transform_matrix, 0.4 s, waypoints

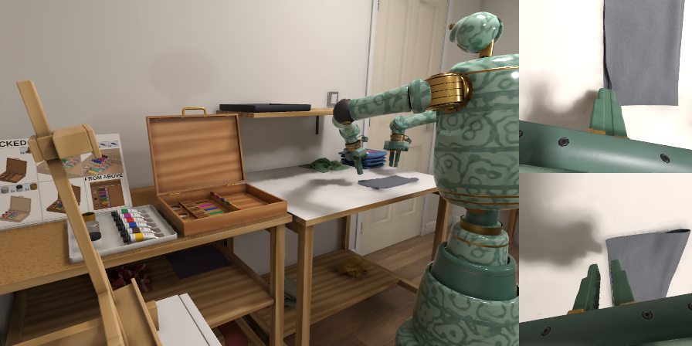R 510 -188 62, -9 20 -97, -99 -13 7, 16. L 503 72 57, -10 -31 -95, -98 20 4, 0. Base. Camera -499 1245 397, 83 -51 -23, -52 -85 0
right matrix: 0.108 -0.990 -0.094 0.510 -0.971 -0.126 0.204 -0.188 -0.213 0.069 -0.975 0.062; gripper: 0.016
left matrix: -0.175 -0.979 -0.102 0.503 -0.931 0.199 -0.307 0.072 0.321 0.041 -0.946 0.057; gripper: 0.000
base: 0.000 0.000 0.000

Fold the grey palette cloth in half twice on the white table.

right matrix: 0.109 -0.990 -0.095 0.510 -0.971 -0.126 0.205 -0.188 -0.215 0.070 -0.974 0.062
left matrix: -0.001 -0.999 0.032 0.468 -1.000 0.001 0.003 0.076 -0.003 -0.032 -0.999 0.042
